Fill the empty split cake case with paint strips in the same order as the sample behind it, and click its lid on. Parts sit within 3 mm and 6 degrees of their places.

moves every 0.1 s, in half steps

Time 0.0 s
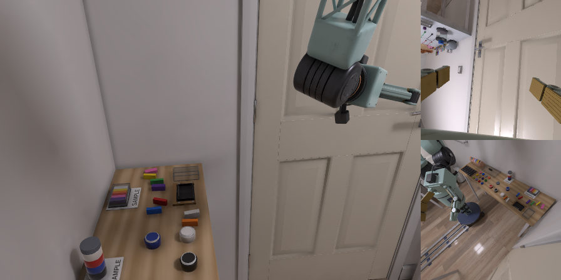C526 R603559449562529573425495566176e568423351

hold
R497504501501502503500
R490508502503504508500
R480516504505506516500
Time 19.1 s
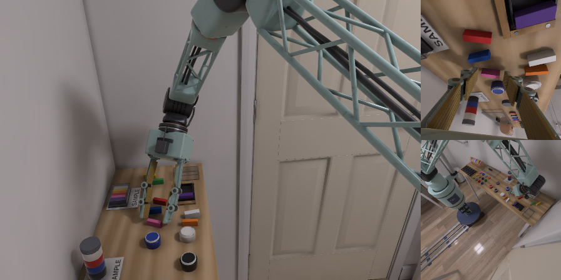C526 R457643433480580443595500467062e519493410

R498450499508500497500
R497448496513500495500
R499464497522500491500
R502486496530500488500
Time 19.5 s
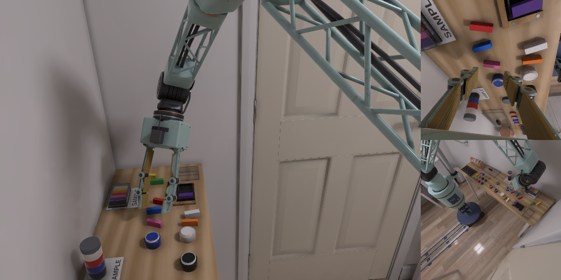C526 R457634432483587454594500467062e520481402

R500496496536500486500
R497496496538500486500
R497498496537500485500
R499498497537498485500
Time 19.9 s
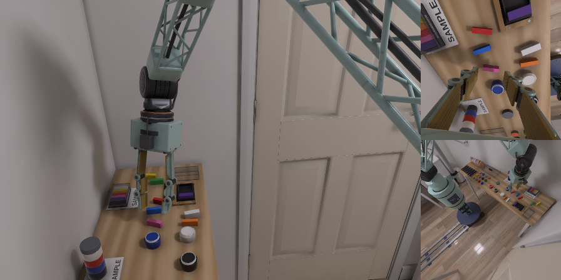C526 R457634431492597477594500466062e517469389

R499500497538498486500
R498500495538500486500
R498500495538500486500
R497500496537500485500
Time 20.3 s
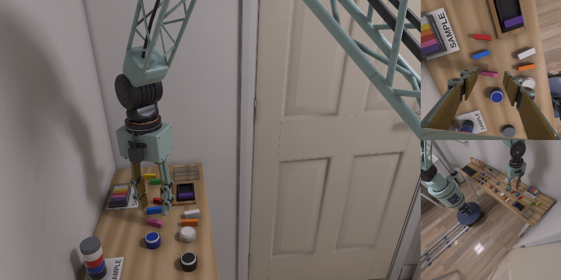C526 R457634430501600503594500467062e512461375

R497500496536500486500
R497500496536500486500
R498502495534498486500
R496502494534500486500
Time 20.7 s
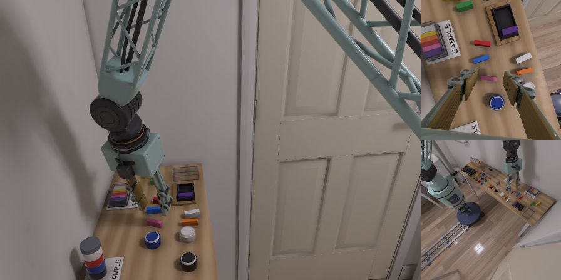C526 R456634429509596527594500467062e505458364

R497504496533500487500
R498508499533500487500
R497512501527500491500
R496516500517500493500
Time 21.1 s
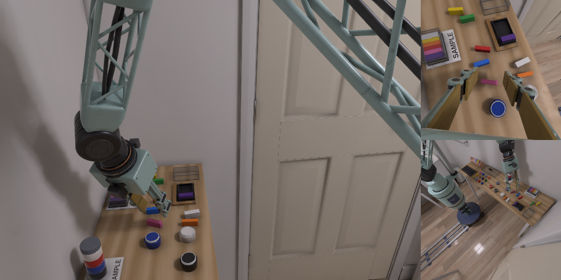C526 R456636429515588545594501467062e497461357

R500512500509500495500
hold
hold
hold
hold
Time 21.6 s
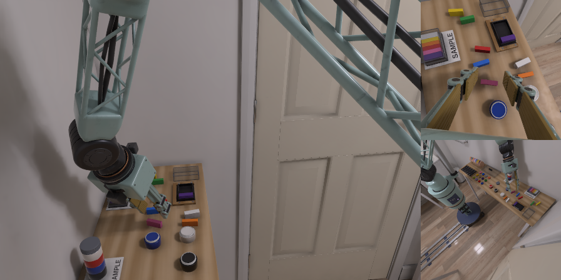C526 R456637429516587547594500467062e494463356

R500500500
R500504500
R500514500
R499526502
R499530502
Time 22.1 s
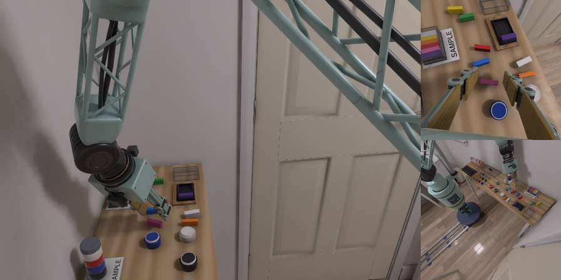C526 R456640429517587547594500467062e493465357

R499524502
R500514500
hold
hold
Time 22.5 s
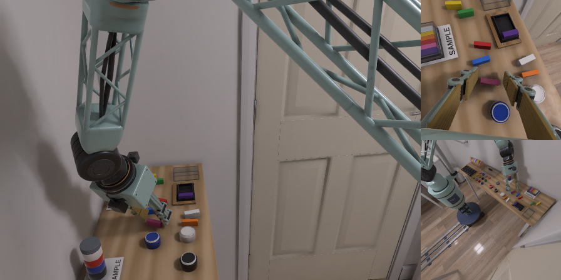C526 R456643429517587547594500467062e491467358

R500498500500500500479
hold
hold
hold
